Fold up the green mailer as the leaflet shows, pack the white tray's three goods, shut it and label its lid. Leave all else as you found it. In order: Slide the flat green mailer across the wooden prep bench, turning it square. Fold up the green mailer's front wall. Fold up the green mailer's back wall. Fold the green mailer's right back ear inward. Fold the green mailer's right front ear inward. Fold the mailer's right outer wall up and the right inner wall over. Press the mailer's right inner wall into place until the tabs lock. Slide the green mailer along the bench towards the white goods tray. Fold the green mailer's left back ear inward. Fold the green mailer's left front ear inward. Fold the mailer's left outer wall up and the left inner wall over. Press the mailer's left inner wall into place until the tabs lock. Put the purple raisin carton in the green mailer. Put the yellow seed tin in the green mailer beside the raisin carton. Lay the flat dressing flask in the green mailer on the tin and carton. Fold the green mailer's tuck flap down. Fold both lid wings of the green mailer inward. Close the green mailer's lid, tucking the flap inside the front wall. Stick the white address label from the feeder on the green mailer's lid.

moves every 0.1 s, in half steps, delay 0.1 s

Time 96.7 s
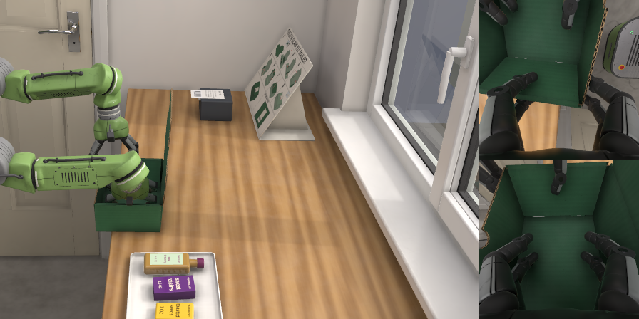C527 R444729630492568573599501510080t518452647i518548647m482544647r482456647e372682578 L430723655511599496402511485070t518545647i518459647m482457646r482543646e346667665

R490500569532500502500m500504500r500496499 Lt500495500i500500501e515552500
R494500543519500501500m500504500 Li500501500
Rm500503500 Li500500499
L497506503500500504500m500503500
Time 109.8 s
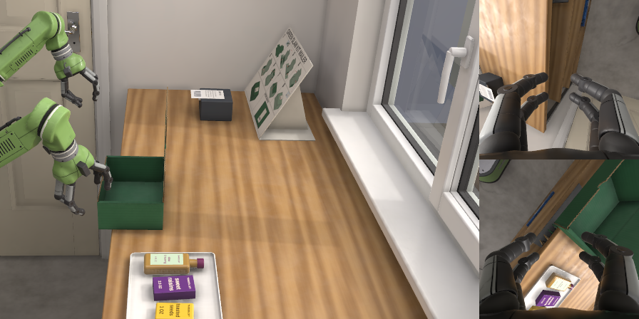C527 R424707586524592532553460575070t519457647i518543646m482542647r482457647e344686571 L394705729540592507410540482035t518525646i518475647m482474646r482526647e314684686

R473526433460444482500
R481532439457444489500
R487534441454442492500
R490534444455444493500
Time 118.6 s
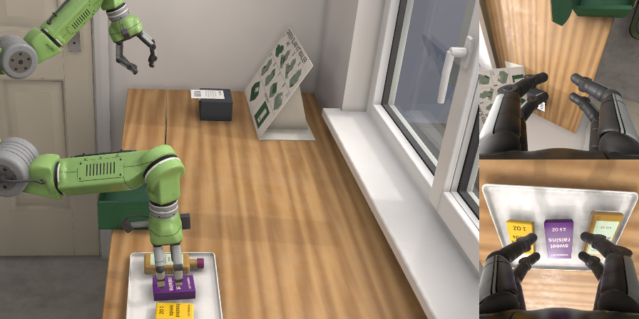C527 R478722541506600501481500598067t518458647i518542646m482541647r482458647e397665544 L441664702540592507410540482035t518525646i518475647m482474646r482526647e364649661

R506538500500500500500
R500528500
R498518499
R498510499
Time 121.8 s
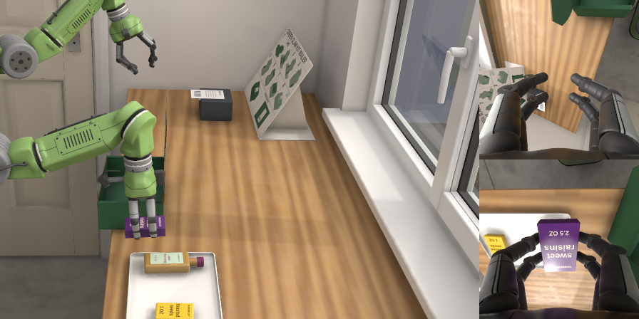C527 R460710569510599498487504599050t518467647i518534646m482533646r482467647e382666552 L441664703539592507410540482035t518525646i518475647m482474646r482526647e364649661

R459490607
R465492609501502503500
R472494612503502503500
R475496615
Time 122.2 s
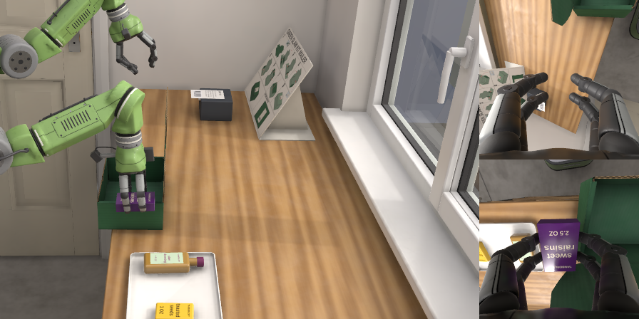C527 R451708596509600498490503599050t518467647i518534646m482533646r482467647e380662559 L441664702539592507410540482035t518525646i518475647m482474646r482526647e364649661

R477496616503500503500
R477496616503500503500
R478498614503500503500
R478498614504500501500
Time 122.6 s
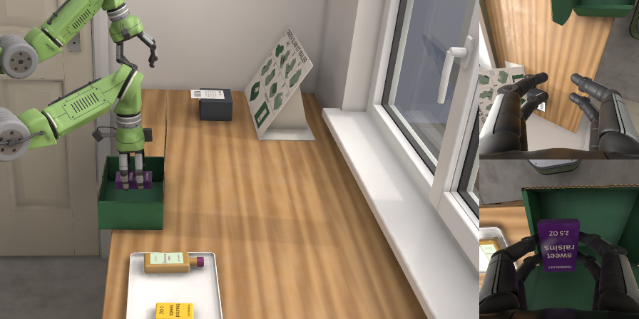C527 R447708618507600498490503599050t518467647i518534646m482533646r482467647e384659568 L441664703539592507410540482035t518525646i518475647m482474646r482526647e364649661

R478496614506500502500
R479496606
R485496563
R494496521
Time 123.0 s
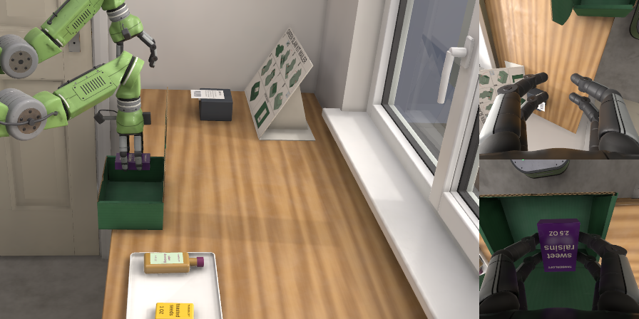C527 R443708642505600499490501599050t518467647i518534646m482533646r482467647e389653583 L441664703539592507410540482035t518525646i518475647m482474646r482526647e364649661

hold
hold
hold
hold
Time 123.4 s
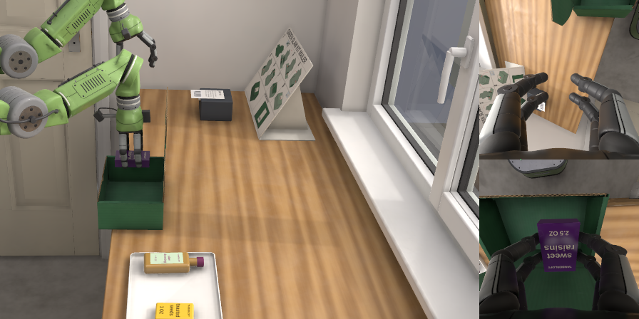C527 R443708642505600500490500599050t518467647i518534646m482533646r482467647e389653583 L441664702540592507410540482035t518525646i518475647m482474646r482526647e364649661

hold
R499498497
hold
hold
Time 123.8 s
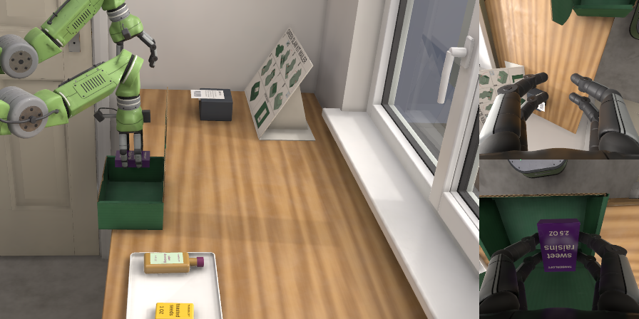C527 R443708642505600500490500599050t518467647i518534646m482533646r482467647e389653583 L441664703539592507410540482035t518525646i518475647m482474646r482526647e364649661

hold
hold
hold
hold
R501532496
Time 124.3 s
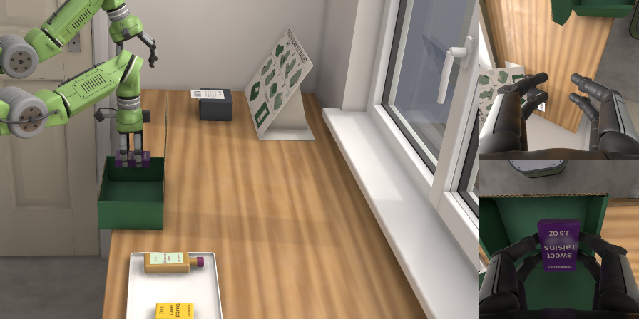C527 R443708642505600500490500599050t518467647i518534646m482533646r482467647e389653583 L441664703539592507410540482035t518525646i518475647m482474646r482526647e364649661

R503564493e503530499
R503574493
R502570494
R499564497
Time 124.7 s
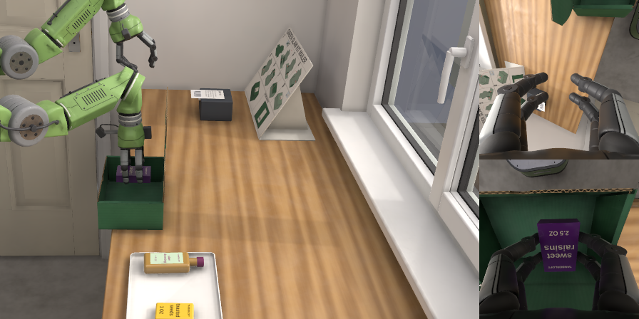C527 R444721641505600500490501599050t518467647i518534646m482533646r482467647e390658583 L441664703540592507410540482035t518525646i518475647m482474646r482526647e364650661

R497560497
R497542497
R499524497
R498510499
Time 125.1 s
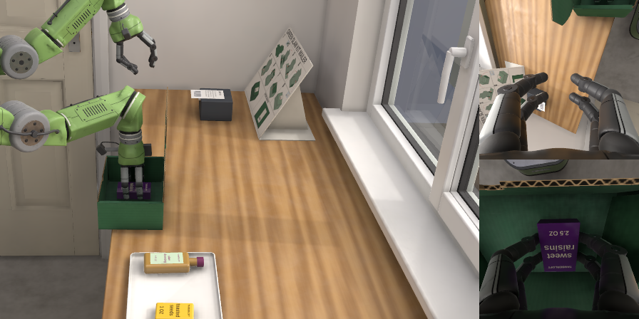C527 R444732641505600500490501599050t518467647i518534646m482533646r482467647e390661583 L441664703540592507410540482035t518525646i518475647m482474646r482526647e364649661

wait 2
Rt500507499i500489498m500489498r500510498
Rt500499500i500499500m500499500r500500501
Ri500501500m500501500r500499500
Rt500499500i500502500m500502500r500499500
Rt500499500i500502500m500502500r500499500
Rt500498500i500503500m500503500r500498500
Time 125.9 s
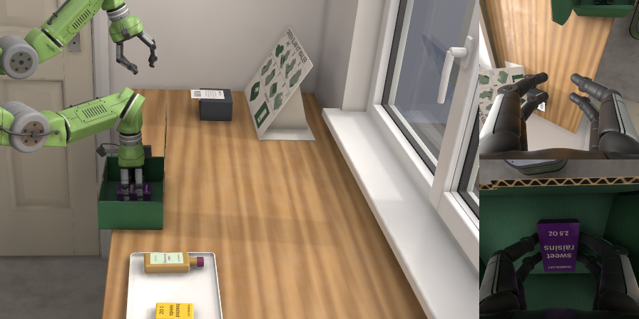C527 R444733641505600500490500599055t518464647i518535646m482536647r482464647e390661583 L441664703539592507410540482035t518525646i518475647m482474646r482526647e364649661

Rt500494500i500507500m500505500r500494500
Rt500495500i500508501
Ri500509501r500496500
Ri500508501
hold
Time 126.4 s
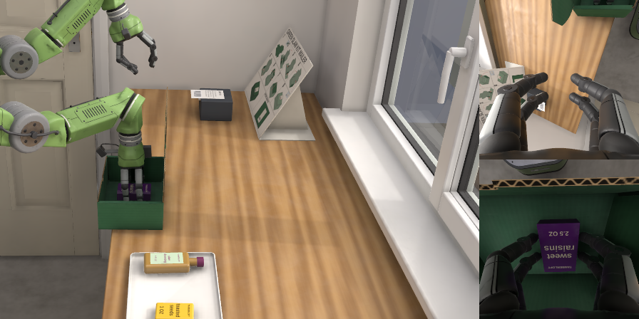C527 R444733641505600501490500599065t518459647i518540646m482540646r482459647e390662583 L441664703540592507410540482035t518525646i518475647m482474646r482526647e364649661

Ri500506500
R498494499
R498484499
R498454499500502500500i500499500
R496418499i500496500
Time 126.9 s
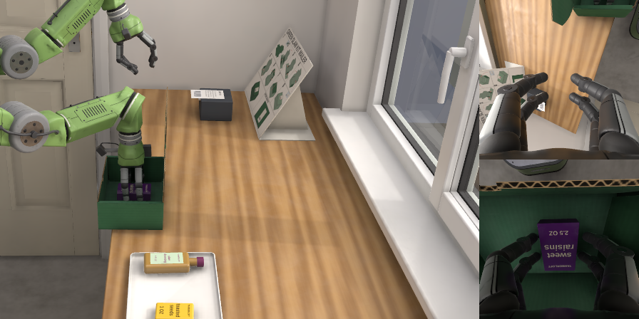C527 R444731641505600500490500599070t518459647i518545647m482540646r482459647e390661583 L441664703539592507410540482035t518525646i518475647m482474646r482526647e364649661

R497400492i500495500
R497404481
R500426457
R504458420
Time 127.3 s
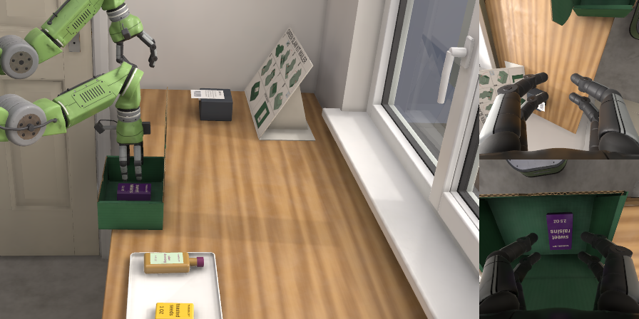C527 R443713640506600501491500600066t518459647i518541647m482540646r482459647e389656581 L441664703539592507410540482035t518525646i518475647m482474646r482526647e364649661

R509484392
R510496379
R509500374498500499500
R509500374
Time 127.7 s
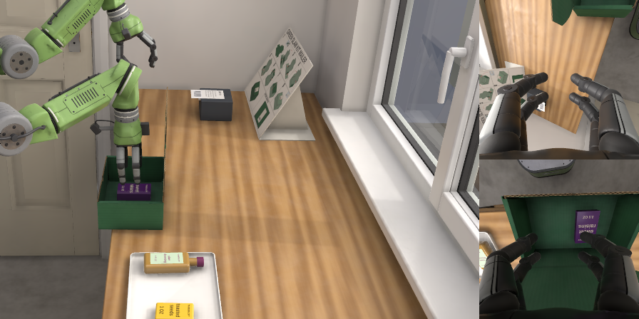C527 R445707619505600501491499600066t518459647i518541647m482540646r482459647e384658569 L441664703539592507410540482035t518525646i518475647m482474646r482526647e364649661

R510500377
R511502375
R515502377498502499500
R521502377
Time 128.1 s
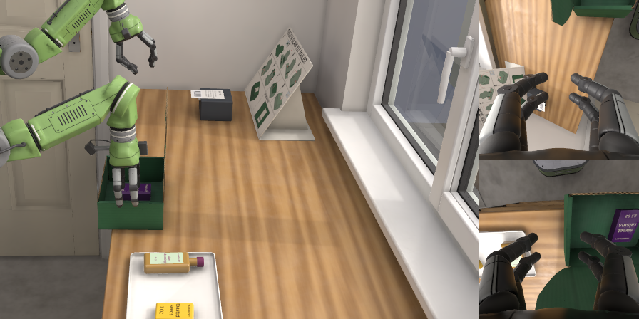C527 R448708589506600501491499600066t518459647i518541647m482540646r482459647e376661554 L441664703540592507410540482035t518525646i518475647m482474646r482526647e364649661

R529502380
R532504382
R538504384497502497500
R544504384
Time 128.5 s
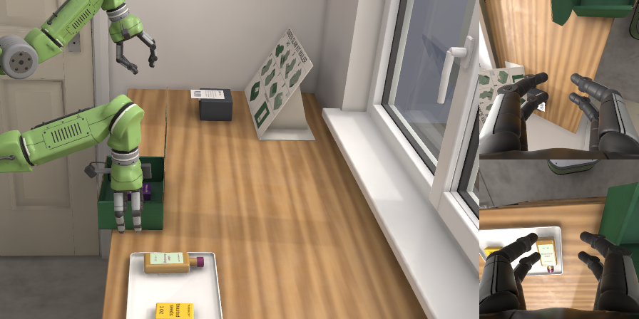C527 R455708564506600502491499600066t518459647i518541647m482540646r482459647e377662549 L441664702540592507410540482035t518525646i518475647m482474646r482526647e364649661

R550504386497502497500
R552504387
R554504388500502496500
R554504388
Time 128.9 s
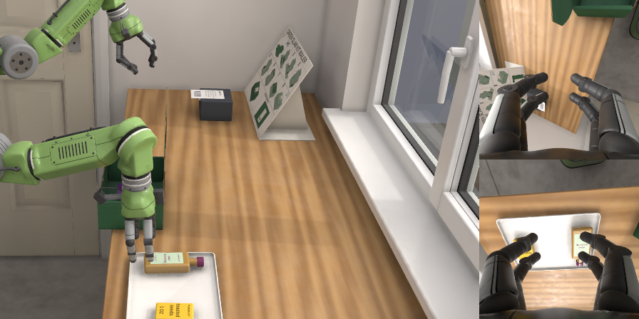C527 R464709543507600501492500600066t518459647i518541647m482540646r482459647e384662545 L441664702540592507410540482035t518525646i518475647m482474646r482526647e364649661

R546510400
R538522422497500497500
R522524451
R508512480
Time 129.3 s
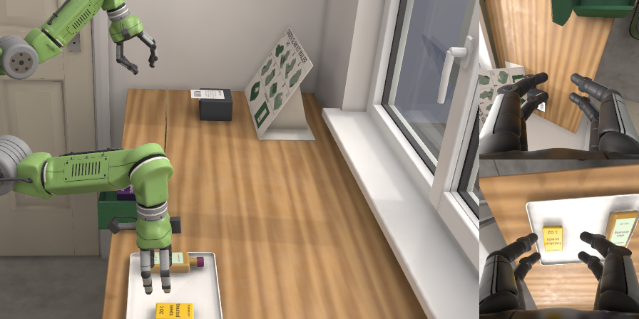C527 R475713523509600502493499600066t518459647i518541647m482540646r482459647e395661538 L441664702540592507410540482035t518525646i518475647m482474646r482526647e364649661

R500500496
hold
hold
R498500499
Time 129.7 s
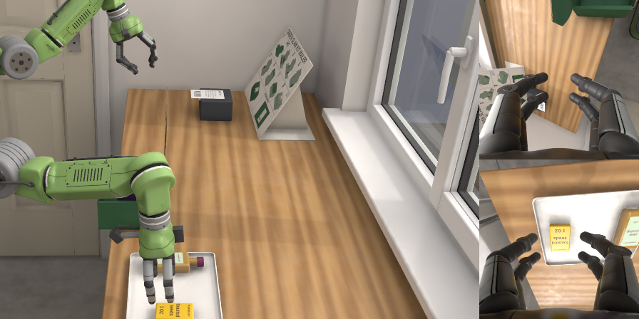C527 R476714520510600501493500600066t518459647i518541647m482540646r482459647e395662537 L441664702540592507410540482035t518525646i518475647m482474646r482526647e364649661

hold
R498500499
R497500501
hold
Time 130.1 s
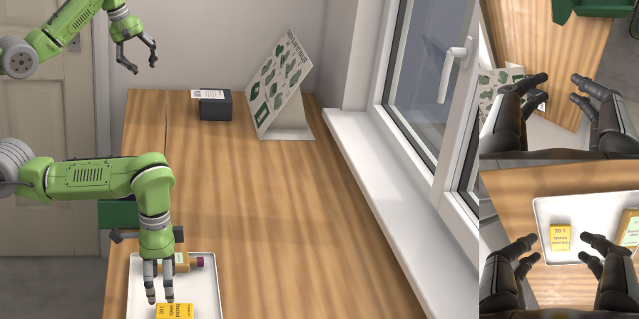C527 R476714520510600501493500600066t518459647i518541647m482540646r482459647e395662537 L441664702539592507410540482035t518525646i518475647m482474646r482526647e364649661

hold
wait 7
R498496499
hold
hold
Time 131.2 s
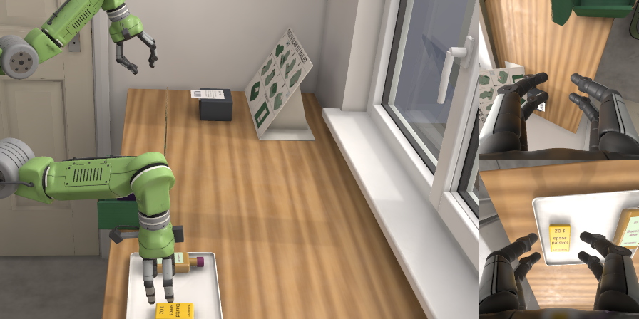C527 R476714520510600500493500600066t518459647i518541647m482540646r482459647e395662537 L441664702539592507410540482035t518525646i518475647m482474646r482526647e364649661

hold
R511524504499502502500t500501500i500499500m500499500r500501500
R525548508500502504500
R529556507500500506500
R526552506500500504500
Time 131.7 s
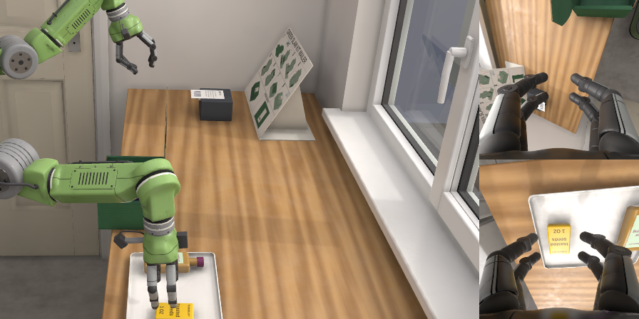C527 R479721521507600501494500600064t518460647i518540647m482540647r482460647e401662537 L441664702540592507410540482035t518525646i518475647m482474646r482526647e364649661

R518546503
R508540501
R502528501
R497518501
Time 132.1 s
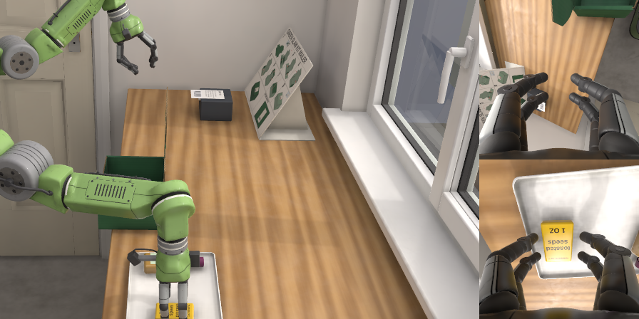C527 R483731521505600501494499600064t518460647i518540647m482540647r482460647e404663537 L441664702539592507410540482035t518525646i518475647m482474646r482526647e364650661

R497508501
hold
hold
Rt500505500i500495500m500495500r500505500
hold
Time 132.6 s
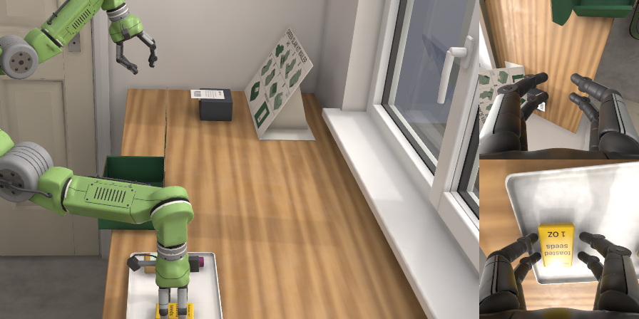C527 R483732522506600501494500600064t518460647i518540646m482540647r482460647e404663537 L441664702540592507410540482035t518525646i518475647m482474646r482526647e364649661

Rt500505500m500495500r500505499
Rt500505500i500495500m500495500r500505499
Rt500505500i500495500m500495500r500505500
Rt500505500m500495500r500505500
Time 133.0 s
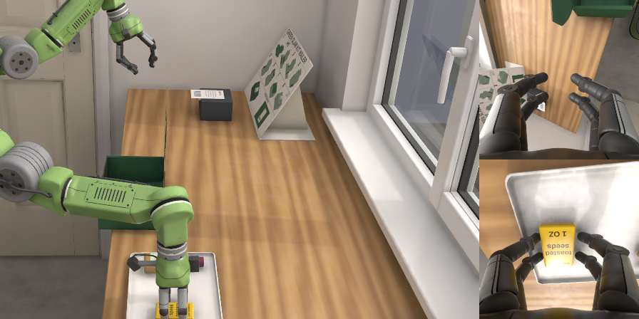C527 R483732522506600501494500600055t518465647i518536646m482535647r482465646e404663537 L441664702539592507410540482035t518525646i518475647m482474646r482526647e364649661

Rt500506500i500495500m500499500r500505500
Rt500501500i500495500r500499500
Rt500504499m500494499r500505499
Rt500509498i500487498m500485497r500513497
R498502499t500515496i500480495m500478494r500522494
Rt500515496i500479495m500478494
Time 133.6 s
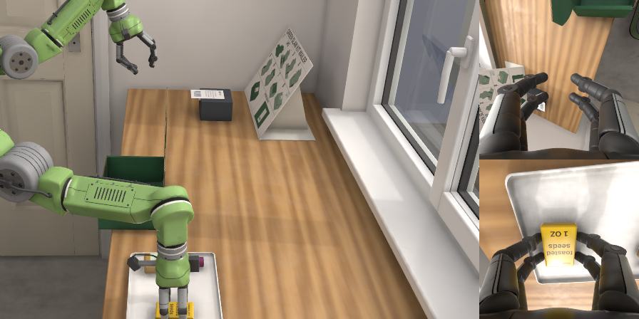C527 R483732522506600501494500600048t518469647i518533646m482532647r482469646e404663537 L441664702539592507410540482035t518525646i518475647m482474646r482526647e364649661

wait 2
R498498499
R498492499
R496470500
R490434503
R482424519
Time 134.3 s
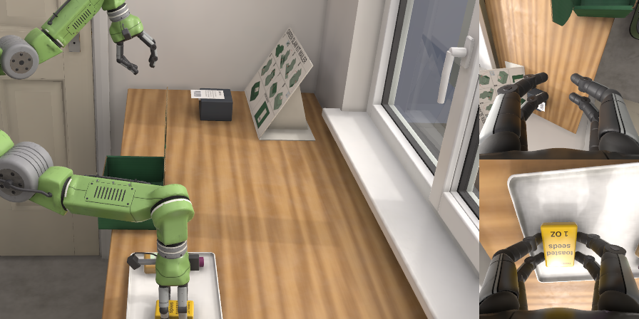C527 R483730522506600501494500600046t518470647i518532646m482532646r482469646e404663537 L441664702539592507410540482035t518525646i518475647m482474646r482526647e364649661

R473436545
R465458570497500501500
R459474591497498501500
R457484601
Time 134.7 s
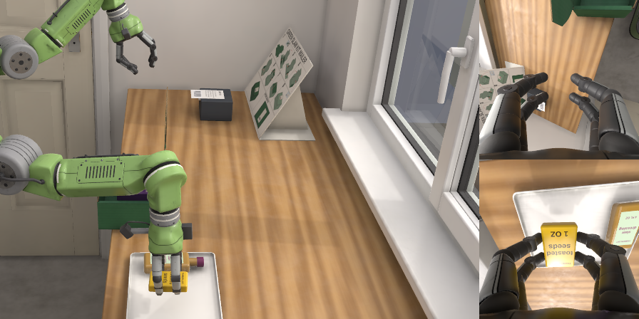C527 R477716533507600499494501600046t518470647i518532646m482532646r482469646e395662543 L441664702539592507410540482035t518525646i518475647m482474646r482526647e364649661

R456486605500498500500
R456486605
R456486605500498500500
R456486605498498499500
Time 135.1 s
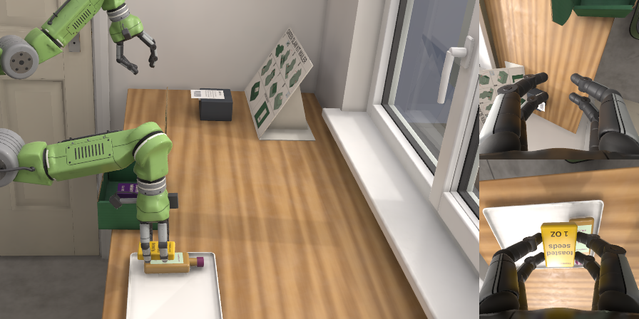C527 R468713555508600498493502600046t518470647i518532646m482532646r482469646e386662550 L441664702539592507410540482035t518525646i518475647m482474646r482526647e364649661

R456486605
R458486606
R459488607e493494527
R461490607e499496530
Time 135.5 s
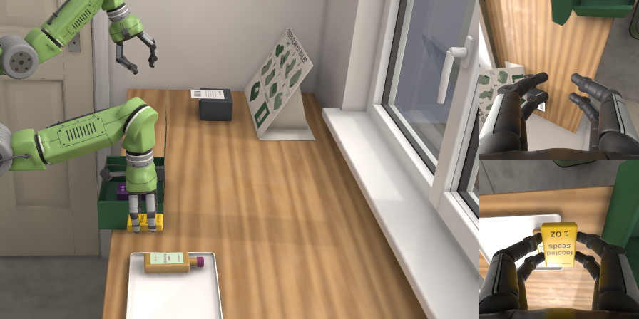C527 R459710578508600497492504600046t518470647i518532646m482532646r482469646e381661555 L441664702539592507410540482035t518525646i518475647m482474646r482526647e364650661

R463492608
R465494609504498501500
R466494607506498502500
R468494608505498504500
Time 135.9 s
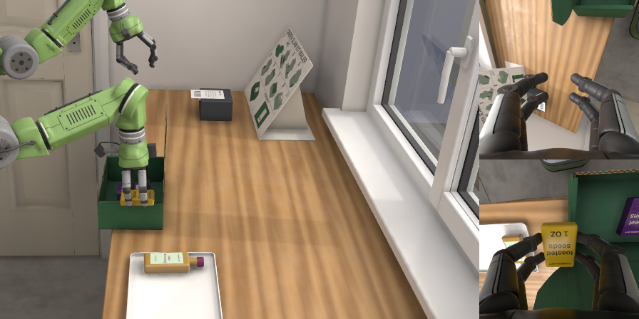C527 R452709599508600497492504600046t518470647i518532646m482532646r482469646e382659561 L441664703539592507410540482035t518525646i518475647m482474646r482526647e364650661

R469496608505498504500
R477496584
R487496538504500501500
R495498507
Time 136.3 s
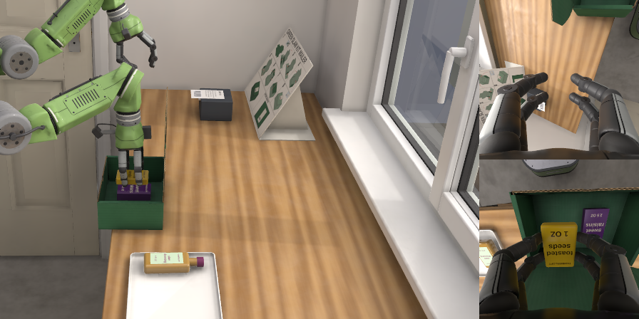C527 R446708620506600499491502600046t518470647i518532646m482532646r482469646e385656570 L441664703539592507410540482035t518525646i518475647m482474646r482526647e364650661

hold
hold
hold
hold
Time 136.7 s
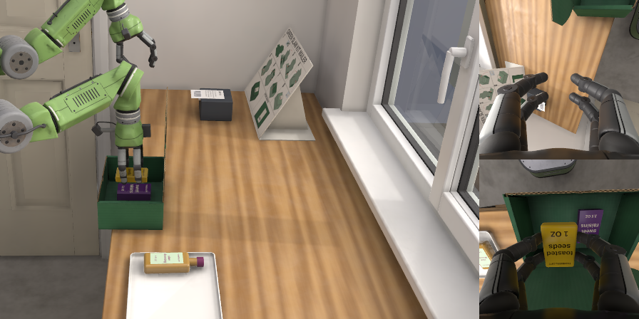C527 R446708621505600500491500600046t518470647i518532646m482532646r482469646e385656570 L441664702540592507410540482035t518525646i518475647m482474646r482526647e364650661

R499500497
hold
hold
R499498497
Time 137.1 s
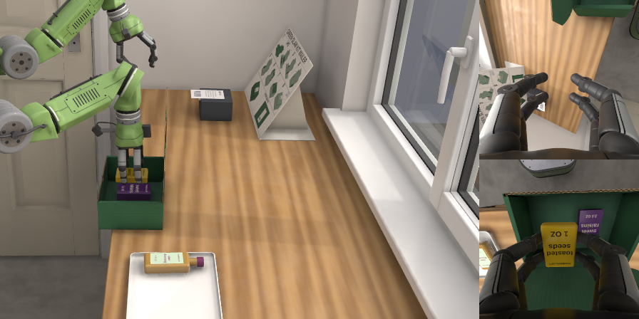C527 R446708621505600500491500600046t518470647i518532646m482532646r482469646e385656570 L441664703539592507410540482035t518525646i518475647m482474646r482526647e364650661

hold
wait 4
R499532497
R499564497
R499574497
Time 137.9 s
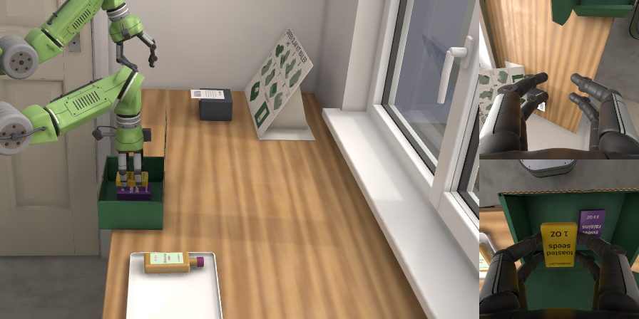C527 R446713621505600500491500600046t518470647i518532646m482532646r482469646e385657570 L441664703540592507410540482035t518525646i518475647m482474646r482526647e364650661

R499572497
R499568497
R499560497
R498542499
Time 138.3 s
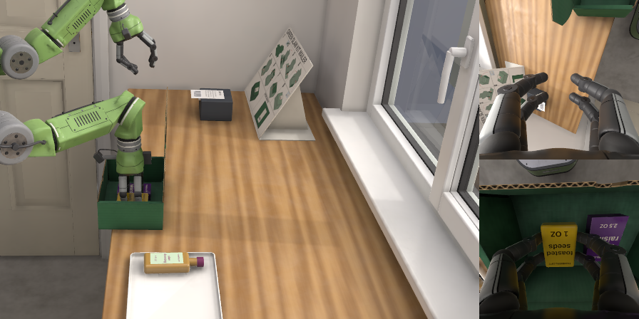C527 R446729621505600500491501600046t518470647i518532646m482532646r482469646e385662570 L441664703539592507410540482035t518525646i518475647m482474646r482526647e364650661

R498524499
hold
R497510497
hold
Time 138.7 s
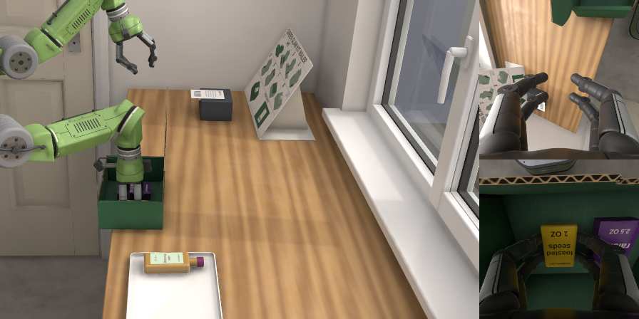C527 R446733621505600501491500600046t518469646i518532646m482532646r482469646e385664570 L441664702540592507410540482035t518525646i518475647m482474646r482526647e364650661

hold
R500500500500500500500
hold
hold
hold
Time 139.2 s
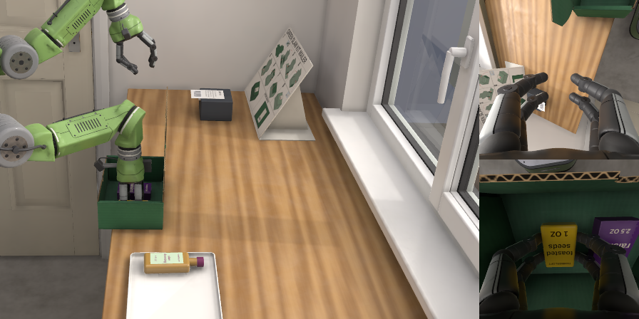C527 R446733622505600501490500600046t518469646i518532646m482532646r482469646e385664570 L441664703539592507410540482035t518525646i518475647m482474646r482526647e364650661

R498498499
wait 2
R499498497
hold
Rt500507498i500489498m500489498r500510498
Rt500499500i500499500m500499500r500501500
Ri500501500m500501500r500499500
Rt500499500i500502500m500502500r500499500
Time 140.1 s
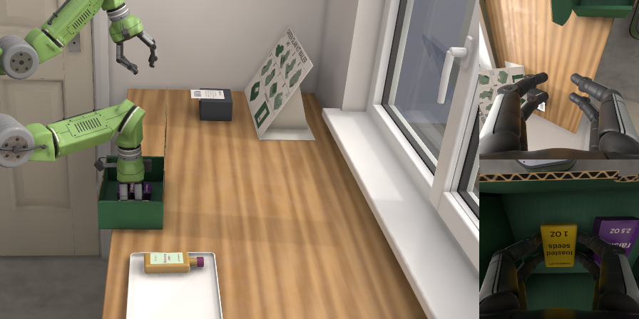C527 R446733622505600501490500600050t518467647i518533646m482533647r482467646e385664570 L441664703539592507410540482035t518525646i518475647m482474646r482526647e364650661

Rt500499500i500502500m500502500r500498500
Rt500498500i500503500m500502500r500498500
Rt500494500i500507500m500505500r500494500
Ri500508500r500495500
Ri500507500
